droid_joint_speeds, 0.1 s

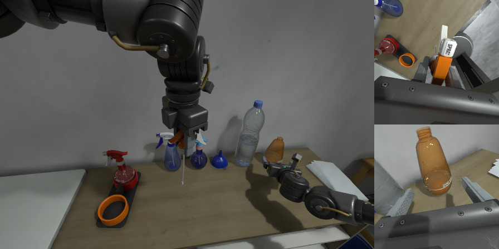R joints 64 49 -101 96 21 -57 -95, 688 -356 73, 92 -17 -36, -18 -98 1, 106. L joints 136 7 -107 104 -68 43 138, 430 45 361, 0 0 -100, -77 -64 0, 32. Torso joints 673. Camera 129 8 629, 83 8 -56, 10 -100 0

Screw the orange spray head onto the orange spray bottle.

[-0.03, -0.12, 0.10, -0.30, -0.20, 0.16, 0.14, 0.04, 0.00, 0.00, 0.00, 0.00, 0.00, 0.00, -0.01, 1.00, 0.000]
